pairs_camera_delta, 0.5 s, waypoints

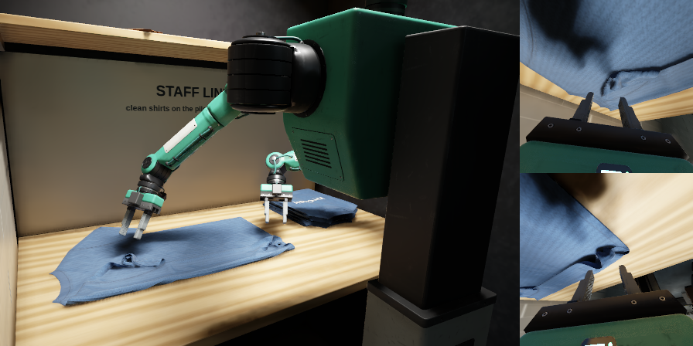R 54 158 1204, -3 91 -41, 100 4 1, 48. L -376 175 1037, -28 91 -31, 89 13 -43, 48. Base. Camera 493, 4 -98 -21

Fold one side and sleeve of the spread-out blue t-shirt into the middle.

R: position x=+5 y=+3 z=-7 rotation rx=+8.1 ry=+19.4 rz=+2.9 grip=-4 | L: position x=+1 y=+4 z=-9 rotation rx=+6.6 ry=+16.9 rz=-1.5 grip=-4 | base forward=+0 left=+0 turn_left=+0.0
